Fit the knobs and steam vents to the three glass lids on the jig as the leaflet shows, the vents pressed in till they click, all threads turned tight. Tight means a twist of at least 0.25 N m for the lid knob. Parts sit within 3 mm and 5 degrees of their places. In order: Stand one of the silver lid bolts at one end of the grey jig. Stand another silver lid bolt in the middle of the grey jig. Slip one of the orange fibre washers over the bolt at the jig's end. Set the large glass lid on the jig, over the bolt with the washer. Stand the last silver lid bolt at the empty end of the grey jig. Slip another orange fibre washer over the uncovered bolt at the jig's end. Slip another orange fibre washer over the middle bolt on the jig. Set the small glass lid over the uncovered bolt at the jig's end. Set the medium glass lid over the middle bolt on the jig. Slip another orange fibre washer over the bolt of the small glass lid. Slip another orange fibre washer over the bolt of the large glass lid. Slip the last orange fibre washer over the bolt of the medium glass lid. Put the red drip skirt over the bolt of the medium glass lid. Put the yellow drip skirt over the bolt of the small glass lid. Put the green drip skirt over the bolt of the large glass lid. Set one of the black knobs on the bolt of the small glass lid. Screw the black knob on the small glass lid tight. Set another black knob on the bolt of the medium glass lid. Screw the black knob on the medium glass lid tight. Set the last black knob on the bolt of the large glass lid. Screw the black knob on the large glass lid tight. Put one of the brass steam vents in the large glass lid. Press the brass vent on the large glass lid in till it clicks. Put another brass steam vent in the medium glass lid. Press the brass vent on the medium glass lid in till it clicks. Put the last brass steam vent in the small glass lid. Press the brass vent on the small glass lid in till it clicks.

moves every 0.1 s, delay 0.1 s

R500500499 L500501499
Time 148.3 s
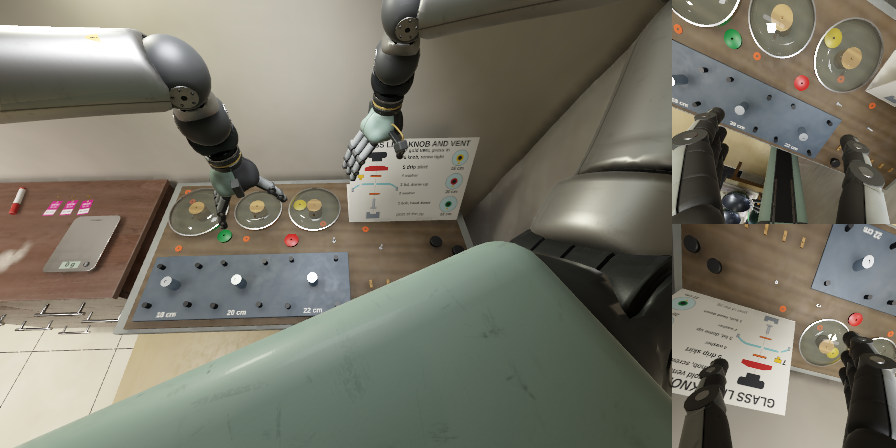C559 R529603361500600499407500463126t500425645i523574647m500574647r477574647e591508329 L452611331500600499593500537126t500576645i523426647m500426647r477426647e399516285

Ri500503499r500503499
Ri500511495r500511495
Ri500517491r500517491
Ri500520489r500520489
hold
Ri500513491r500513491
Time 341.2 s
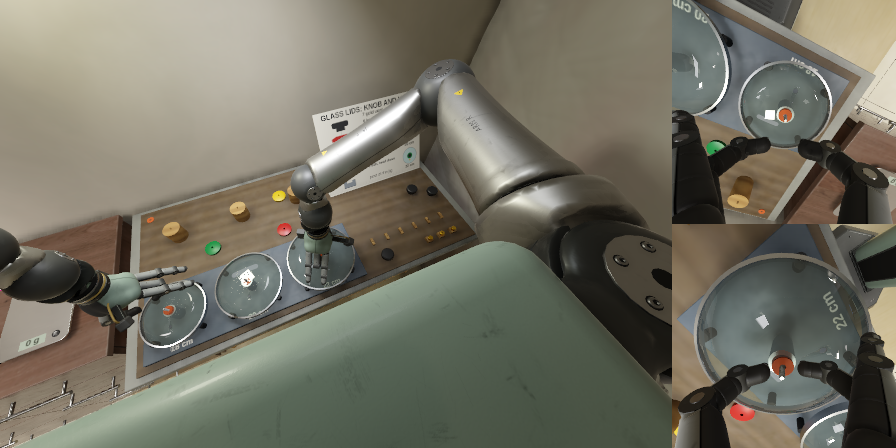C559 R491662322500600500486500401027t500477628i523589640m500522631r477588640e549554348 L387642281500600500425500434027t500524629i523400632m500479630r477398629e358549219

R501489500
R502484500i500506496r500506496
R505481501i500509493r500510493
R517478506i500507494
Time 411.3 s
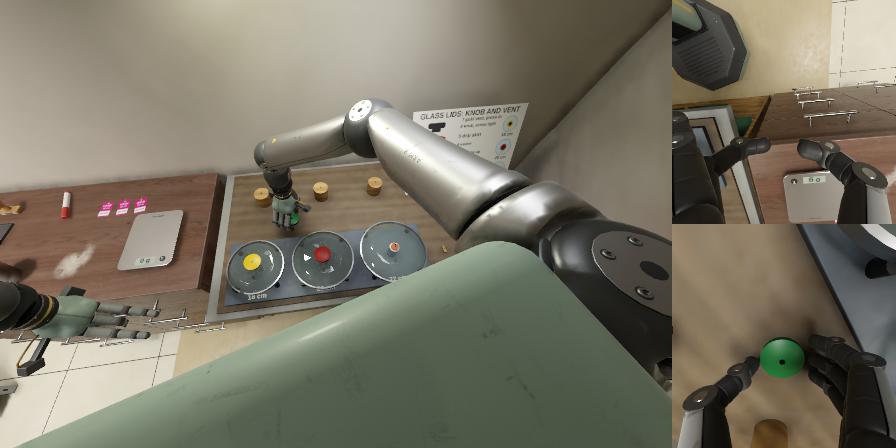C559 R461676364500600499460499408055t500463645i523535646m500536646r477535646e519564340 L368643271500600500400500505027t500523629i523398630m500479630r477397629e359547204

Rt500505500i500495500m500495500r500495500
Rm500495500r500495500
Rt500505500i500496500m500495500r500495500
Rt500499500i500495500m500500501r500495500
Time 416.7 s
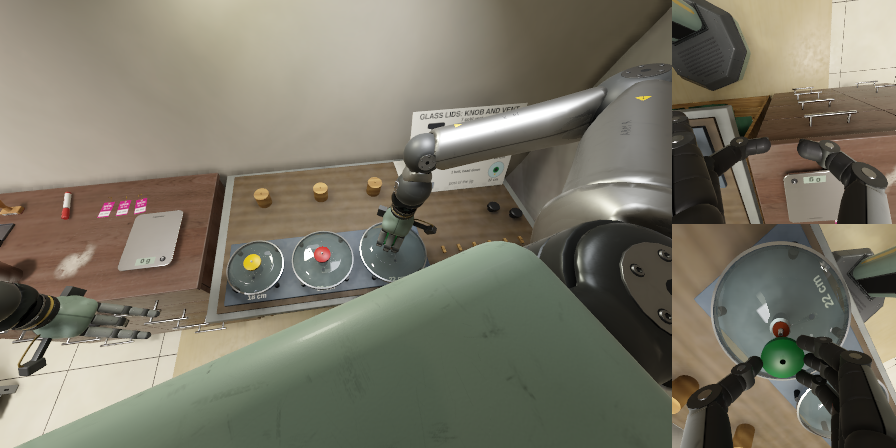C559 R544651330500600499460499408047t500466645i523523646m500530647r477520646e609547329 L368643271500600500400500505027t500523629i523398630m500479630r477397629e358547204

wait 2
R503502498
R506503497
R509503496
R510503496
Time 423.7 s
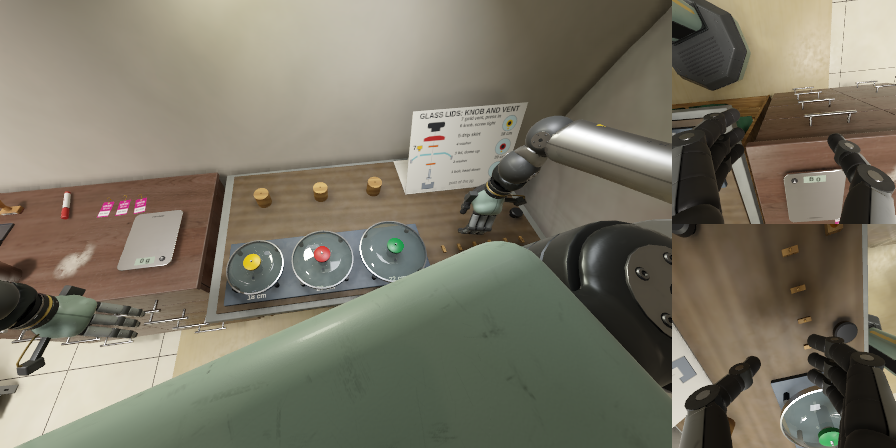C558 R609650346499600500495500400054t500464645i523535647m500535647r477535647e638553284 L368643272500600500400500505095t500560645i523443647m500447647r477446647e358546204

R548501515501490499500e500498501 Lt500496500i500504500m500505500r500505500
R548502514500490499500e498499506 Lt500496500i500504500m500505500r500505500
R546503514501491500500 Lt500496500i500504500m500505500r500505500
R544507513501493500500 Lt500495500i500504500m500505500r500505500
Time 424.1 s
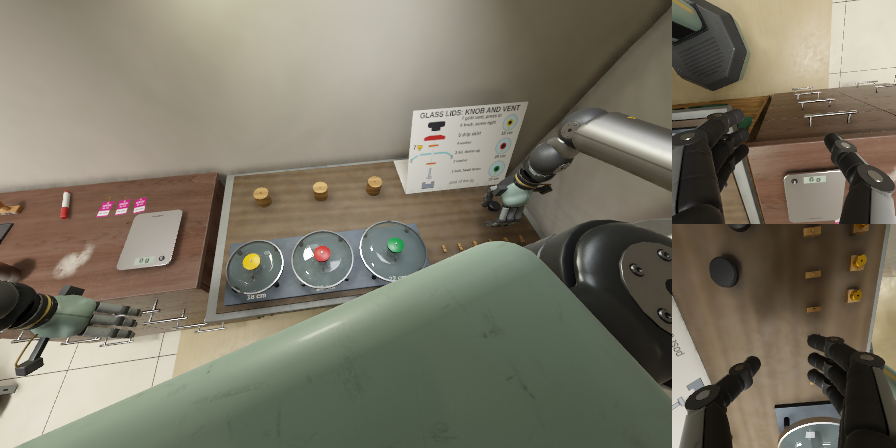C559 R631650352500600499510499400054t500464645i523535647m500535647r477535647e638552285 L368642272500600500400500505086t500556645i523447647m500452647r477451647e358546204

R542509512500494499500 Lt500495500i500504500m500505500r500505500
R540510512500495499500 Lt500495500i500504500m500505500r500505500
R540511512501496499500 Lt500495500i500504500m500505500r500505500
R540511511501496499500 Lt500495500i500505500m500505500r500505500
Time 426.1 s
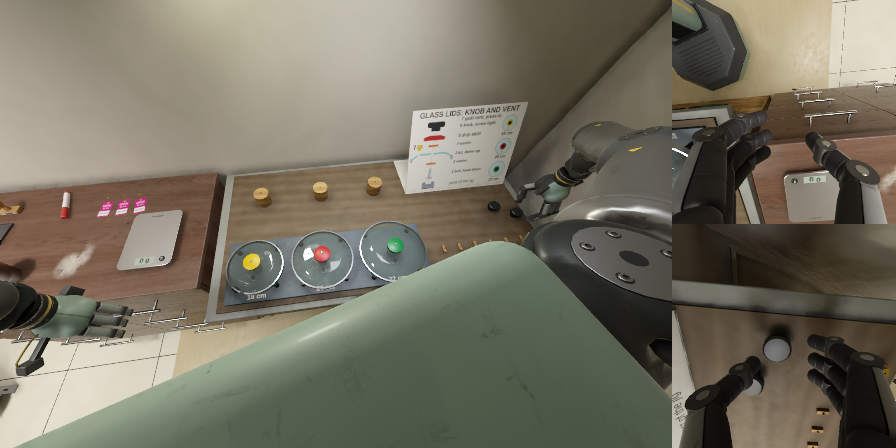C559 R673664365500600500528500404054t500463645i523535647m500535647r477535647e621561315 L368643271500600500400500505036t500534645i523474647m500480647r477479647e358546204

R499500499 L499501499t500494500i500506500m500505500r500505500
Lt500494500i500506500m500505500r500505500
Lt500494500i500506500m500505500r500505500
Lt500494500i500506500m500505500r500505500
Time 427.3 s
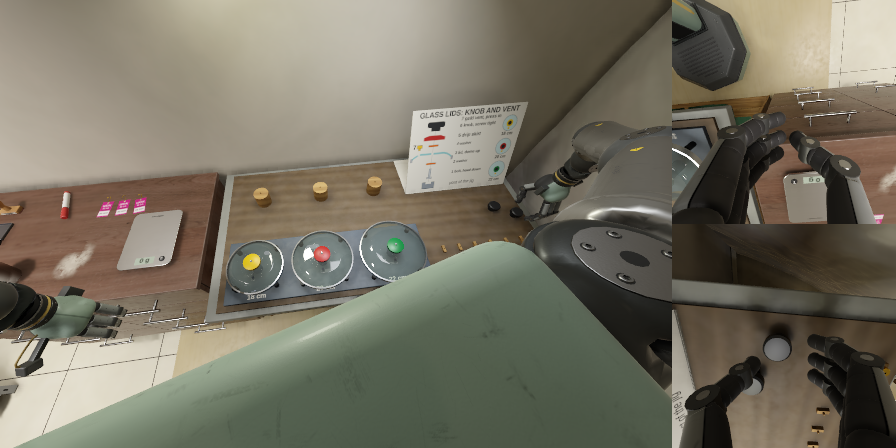C559 R673664365500600500528500404054t500463645i523535647m500535647r477535647e621561315 L368643271500600500400500505002t500515646i523493647m500495647r477495647e358547203

R499508500 Lt500494500
R500511501 Lt500498499i500501499
R500513502 Lt500495498i500502499m500503499r500502499
R500514502
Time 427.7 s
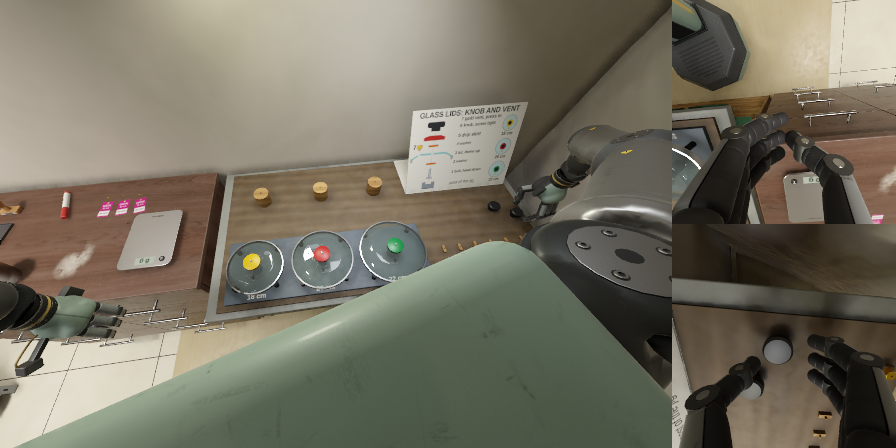C559 R673666365500600500528500404054t500463645i523535647m500535647r477535647e620563316 L368643271500600500400500505000t500510646i523496647m500495647r477496647e358547203

R500513502
R500511501
R499509500
hold
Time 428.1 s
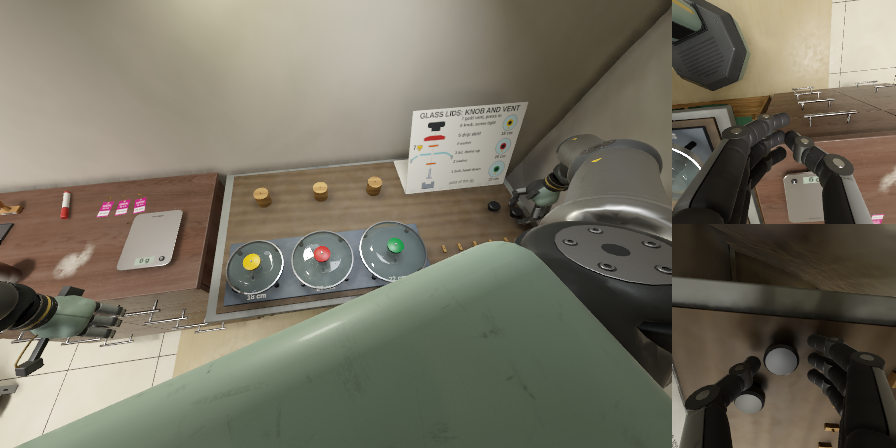C559 R672672366500600500528500404054t500463645i523535647m500535647r477535647e617569318 L368643271500600500400500505000t500509645i523497646m500495647r477497646e358547203

R500502500
hold
hold
hold
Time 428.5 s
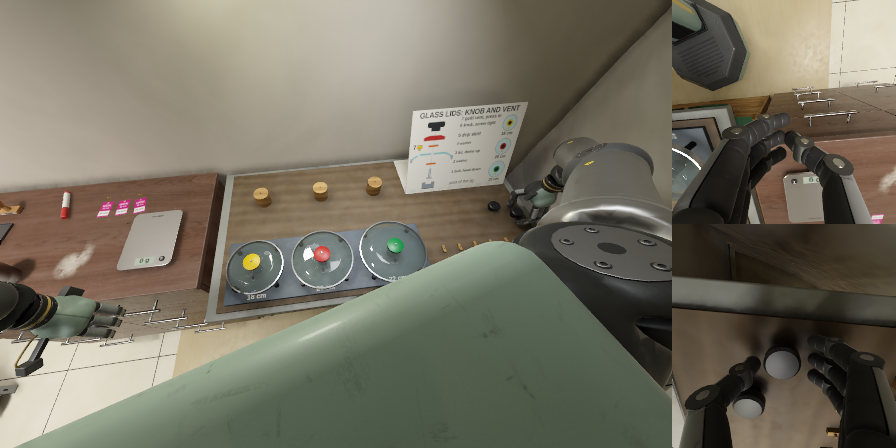C559 R672673367500600500528500404054t500463645i523535647m500535647r477535647e616570318 L368643271500600500400500505000t500509645i523497646m500495647r477497646e358547203

Rt500502500i500498500m500498500r500498500
Rt500506500i500494500m500494500r500494500
Rt500509500i500491500m500491500r500491500
Rt500511500i500489500m500489500r500489500
Rt500506500i500496500m500496500r500496500
Rt500507498i500497499m500496499r500497499
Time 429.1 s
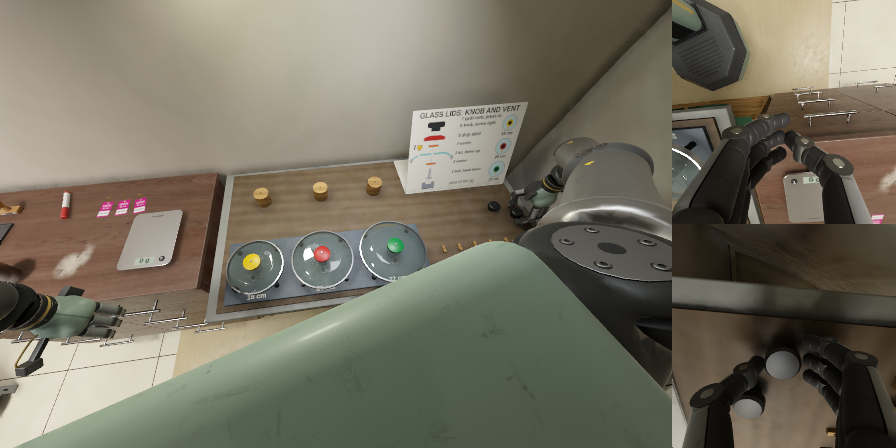C559 R672673367500600500528500404040t500470645i523528647m500528647r477527647e616570318 L368643271500600500400500505000t500509645i523497646m500495647r477497646e358547203

Rt500515495i500494498m500492497r500494498
Rt500522492i500490497m500486496r500490497
hold
Rt500519493i500491498m500479495r500492498
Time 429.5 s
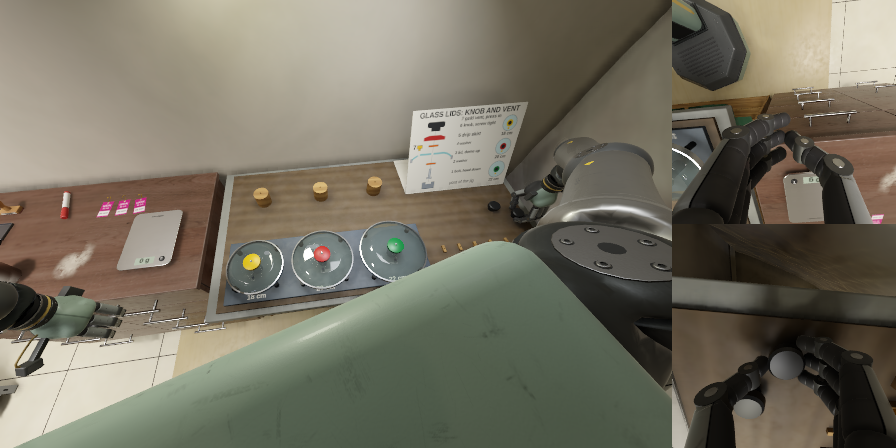C559 R672673367500600500528500404036t500476644i523521645m500530647r477521645e616570318 L368643271500600500400500505000t500509645i523497646m500495647r477497646e358547203

Ri500491498m500477494
Rt500519493m500476494
hold
R500499499 L501501501501502500500
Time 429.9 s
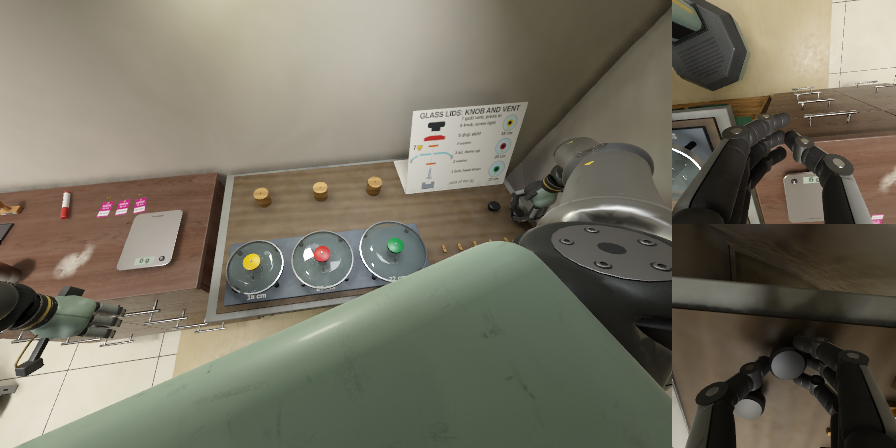C559 R672673367500600500528500404035t500477644i523519645m500530647r477517644e616570318 L368643271500600500400500505000t500509645i523497646m500495647r477497646e358547203

R500494499 L508501506505509501500
R497488498500499500500 L516500511509517501500
R484479494500494500500 L524500516513525502500
R469471491500489500500 L528500519515530502500
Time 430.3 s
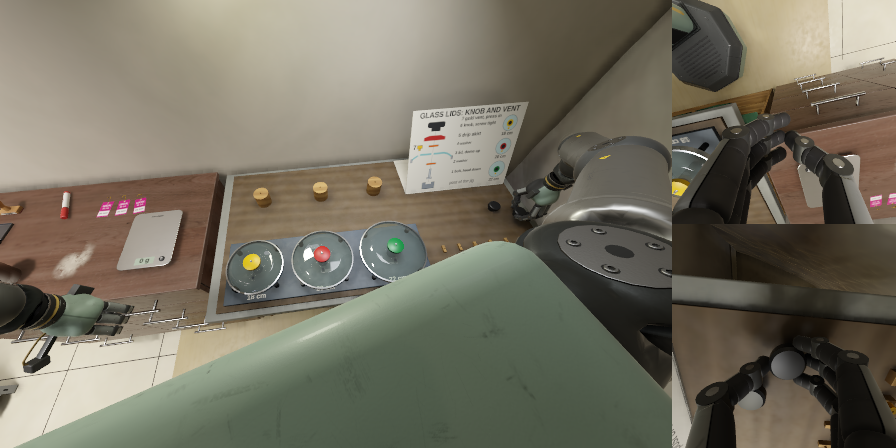C559 R671669366500600500530500404035t500477644i523519645m500530647r477517644e618567317 L373642275500600509403498523000t500509645i523497646m500495647r477497646e359547201

R460468489500486500500 L529500520516532500500
R457469489500485501500 L527502520517532498500
R455470489500485501500 L525504520517533495500
R455474489499485500500 L523506518515533492500
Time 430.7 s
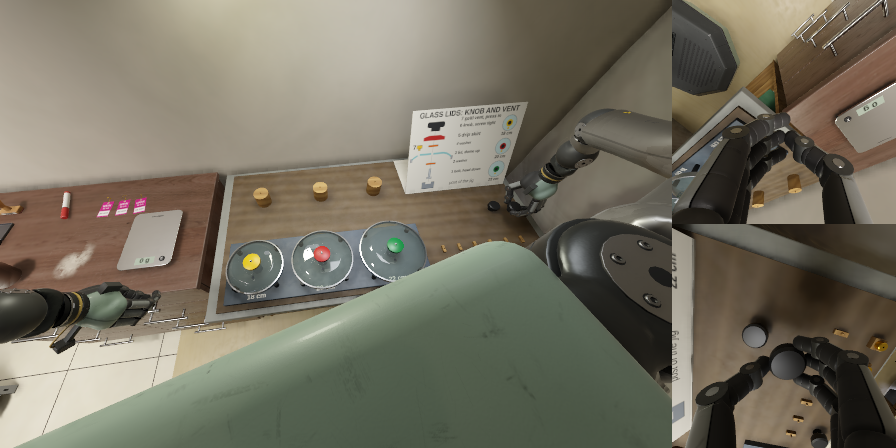C558 R654655363500600501549501413035t500477644i523519645m500530647r477517644e631552301 L386643285511595531424488564000t500509645i523497646m500495647r477497646e360549196

R454481488499483500500 L523506519515533491500m500503499
R453488488500482501500 L523507520515533490500
R451495488500482501500 L522507520515533490500
R450499488499482500500 L523508520515532490500
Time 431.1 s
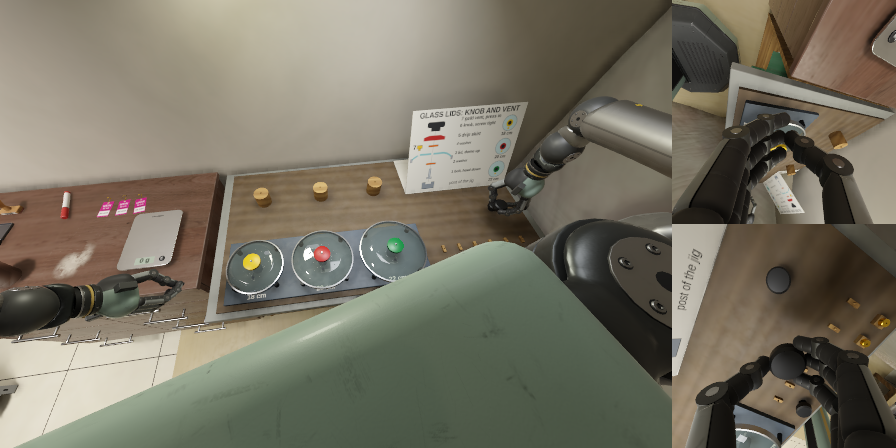C558 R634648358500600501569500428035t500477644i523519645m500530647r477517644e636550290 L397645294541583538461479590000t500509645i523497646m500495647r477497646e360550198

R450500488499482500500 L525510522513530490500
R451501488500482501500 L527511524510529489500
R451500488500482501500 L530513526508527489500e500506567
R451500487499481501500 L530516526506524489500t500497499
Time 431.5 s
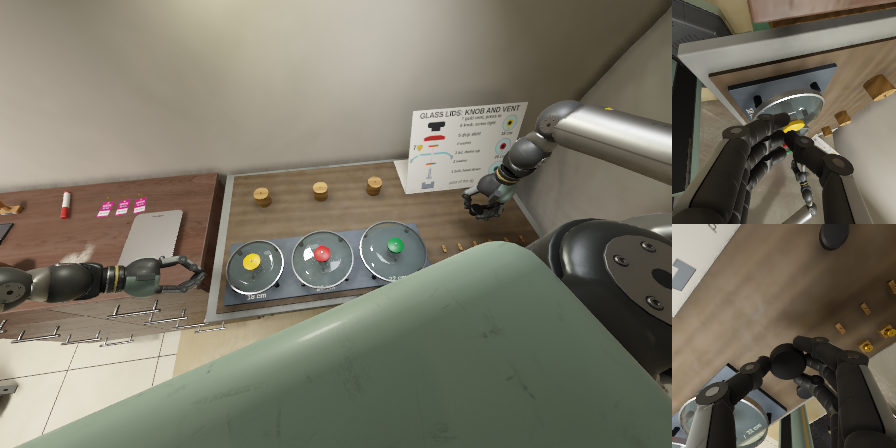C559 R612647353501600501586500450035t500477644i523519645m500530647r477517644e637550289 L409648303568568526499466594000t500509645i523497646m500495647r477497646e357552218

R451500487499482501500 L526518522504520491500
R450500487500482500500 L520519515503515493500
R451500487500482500500t500518494i500492497m500477493 L510516507502507496500
R450499486500481501500 L502513500t500497498
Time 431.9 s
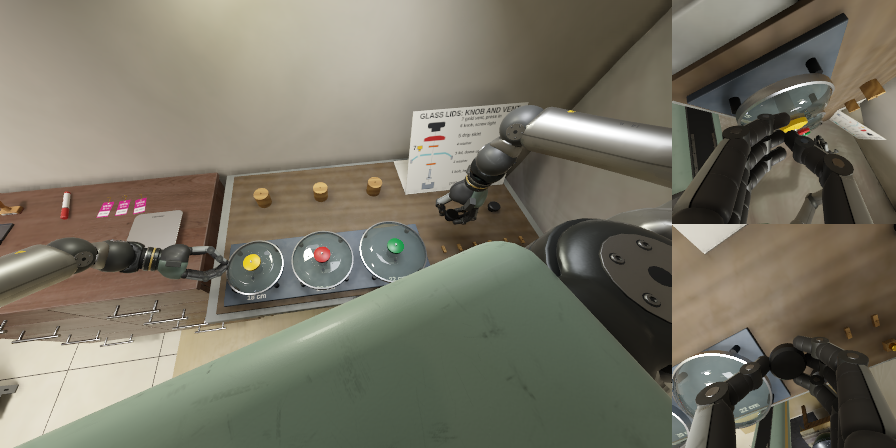C559 R590648348501600500597499476035t500477644i523519645m500530647r477517644e634550294 L419656311581557509519459589000t500509645i523497646m500495647r477497646e362558243

R451499486500482501500
R450500486500482500500 L500502499m500503499
R451500487500482500500e479500535
R450500488500481501500e473497538 Lt500498499
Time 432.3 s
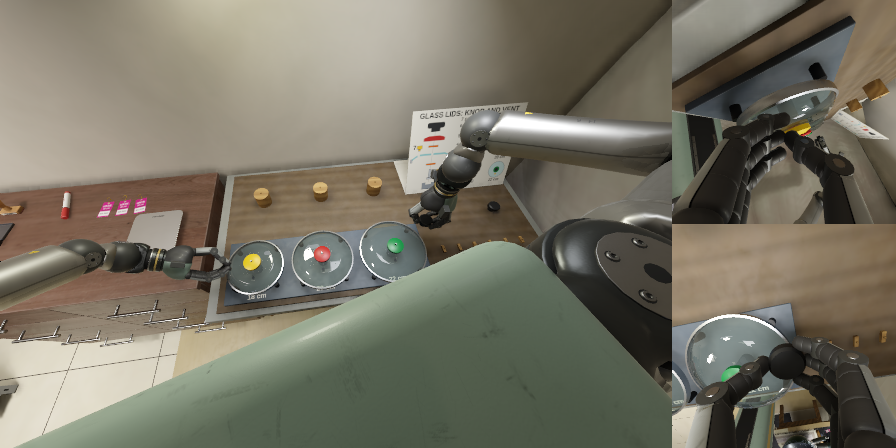C559 R569647342500600500600500503036t500476644i523519645m500529647r477516644e629551306 L419658312582557509519459589000t500509645i523498646m500495647r477497646e363560246

R450499488500481501500
R457499488500484500500r500498500
R474500492500490500500
R492501497
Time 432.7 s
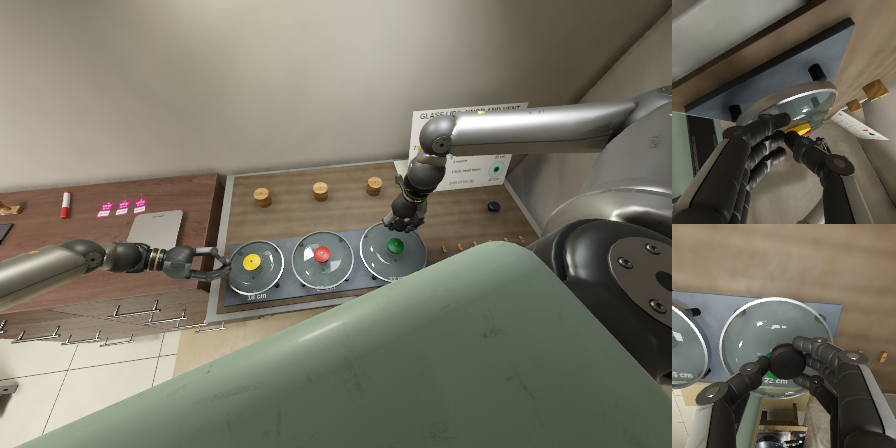C559 R549647338500600500596500529035t500476644i523518645m500529647r477516644e617550322 L420658311582557509519459589000t500509645i523498646m500495647r477497646e363560246

hold
Lt500497499
hold
hold
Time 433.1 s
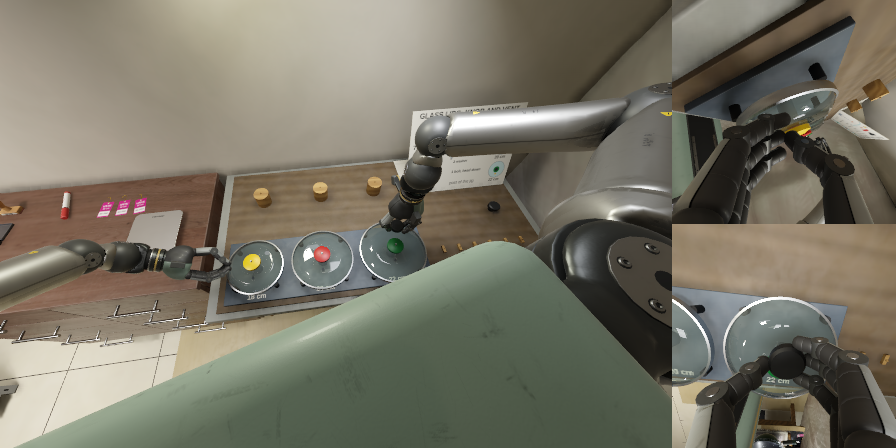C559 R549647338500600500596500530035t500476644i523518645m500529647r477516645e615550324 L419658311582557509519459589000t500509645i523498646m500495647r477497646e363560246

R479500495500493500500
R458500490500485500500
R449500488500482500500e451492537
R449499487500481500500e447489534
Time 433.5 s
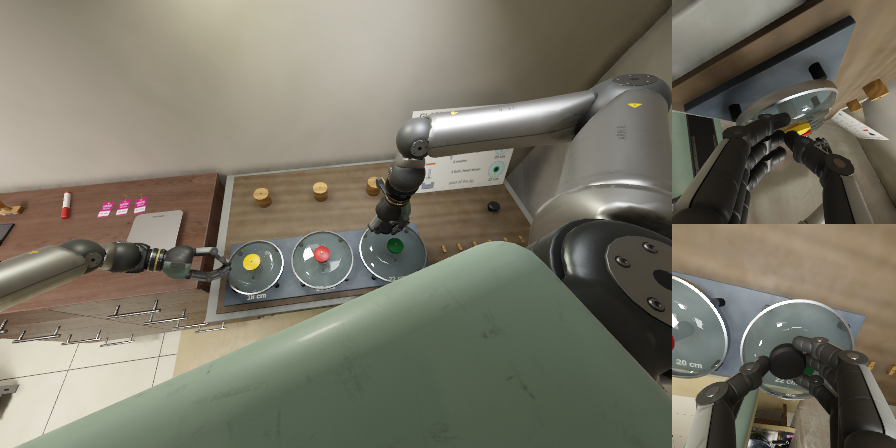C559 R537647335500600500590500543035t500476644i523518645m500529647r477516645e607551330 L419658311581557509519459589000t500509645i523498646m500495647r477497646e363560246

R451499487500481500500e444487529
R452500486500482500500e441489524
R452499487500482500500e443492519 Le500499501
R451499487500482500500e444498514
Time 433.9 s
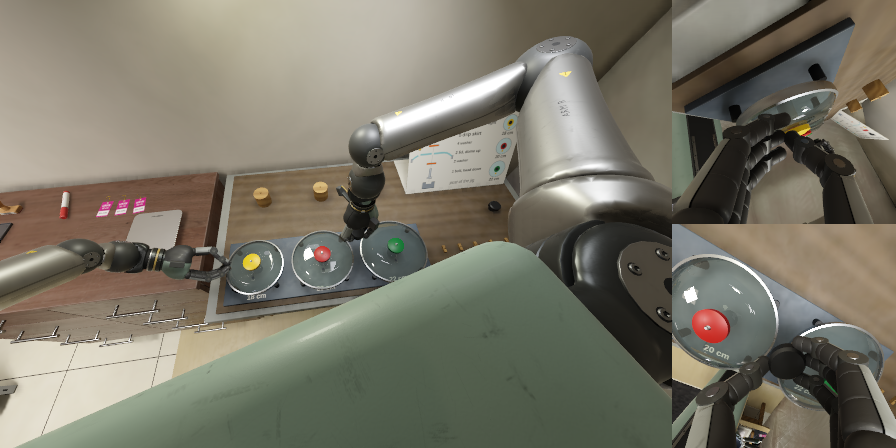C559 R516645330501600500575499566035t500476644i523518645m500529647r477516645e583544344 L420657311582557509519459589000t500509645i523499646m500495647r477497646e363559245

R450499487500482501500e446498510
R452501487500482501500e447501505
R452499488500482501500e447498501
R452500487500481500500
